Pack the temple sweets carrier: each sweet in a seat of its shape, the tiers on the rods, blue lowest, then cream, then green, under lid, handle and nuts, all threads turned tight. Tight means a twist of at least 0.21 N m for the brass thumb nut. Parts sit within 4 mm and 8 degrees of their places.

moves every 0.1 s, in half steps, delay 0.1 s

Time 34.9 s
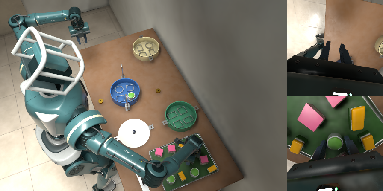C558 R555855374500600501530499595054e506766328 L405805540500600500595500530028e331754525

R500500500500500500487
hold
hold
hold
hold
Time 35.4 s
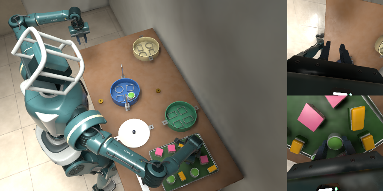C558 R555855374500600501530499595043e506766328 L405805540500600500595500530028e331754525

hold
R499480502
R495458506
R482434522
R467424537
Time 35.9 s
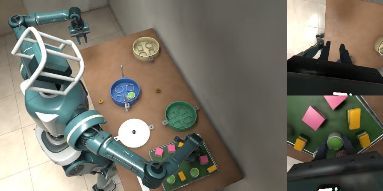C558 R554849375500600501530499595043e505765327 L405805540500600500595500530028e331754525

R453428555e497476492
R442442567497502501500
R434458578
R431468581500502500500
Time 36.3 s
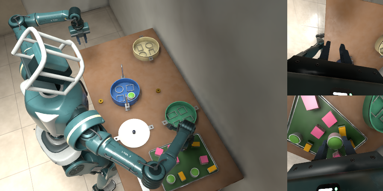C558 R544835387501600500531500595043e504761325 L405805540500600500595500530028e331754525

R429472585
R427474584
R429474585e528490551
R429474585499502502500
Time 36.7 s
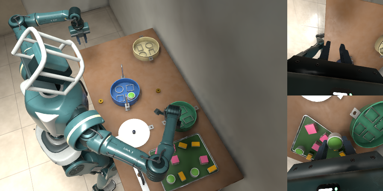C558 R529829404501600500532499595043e508760332 L405805540500600500595500530028e331754525

R427474584
R427474584502502501500
R429474585
R429474585e519486584
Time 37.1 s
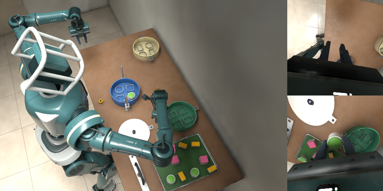C558 R513824422501600500533500594043e514758345 L405805540500600500595500530028e331754525

R427474584
R427474584
R429474585500502500500
R429474585
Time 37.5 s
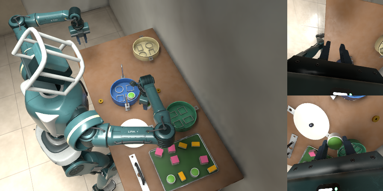C558 R498818439501600500533500594043e517756364 L405805540500600500595500530028e331755525

R429474585
R428474582
R427474584502502501500e475484600
R429474585e466480600
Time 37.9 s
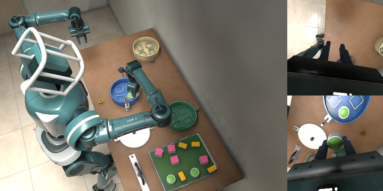C558 R483813457501600500534500594043e515754386 L405805540500600500595500530028e331755525

R429476585
R430482583
R431498579
R437520573500502500500
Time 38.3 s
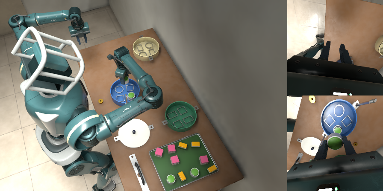C558 R468809474501600500535500594043e506751406 L405805540500600500595500530028e331754525

R450546557
R464566542
R481578524
R491582513
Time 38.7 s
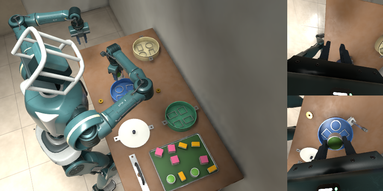C558 R458819485500600499536500593043e496755420 L405805540500600500595500530028e331754525

R497580505
R500578500
R501578498
R500576500
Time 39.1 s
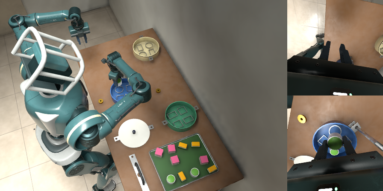C558 R457836486500600500536500593043e494764423 L405805540500600500595500530028e331754525

R500564500
R500548500
R500526500
R500508500
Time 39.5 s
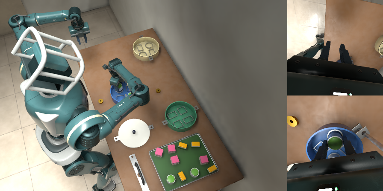C558 R457848486500600500536500593043e492772423 L405805540500600500595500530028e331754525

hold
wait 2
R500500500
R500504500
R500510500
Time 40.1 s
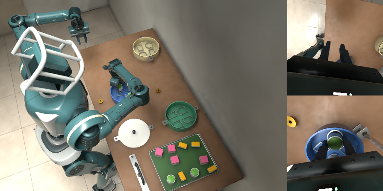C558 R457849486500600500536500593043e492772423 L405805540500600500595500530028e331754525

R500512500
R500512500
R500512500
R500512500
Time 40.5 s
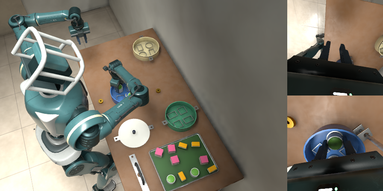C558 R457851486501600500536500593043e491774423 L405805540500600500595500530028e331754525

R500508500
R500504500
hold
hold
R500500500500500500511
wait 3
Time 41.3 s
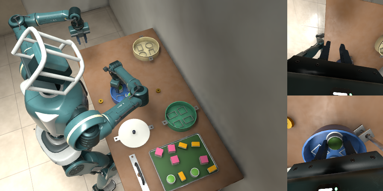C558 R458853486500600500536500593043e491775423 L405805540500600500595500530028e331754525

hold
hold
hold
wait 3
R500482500
